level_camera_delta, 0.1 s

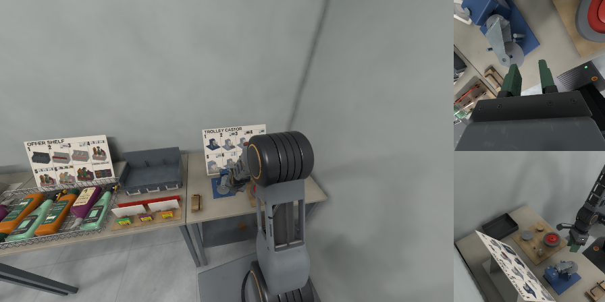R 38 635 489, -8 91 40, 94 21 -28, 34. Base. Camera 1582, 0 63 78, 100 0 0

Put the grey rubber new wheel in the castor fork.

R513507499511511506500 B500500500
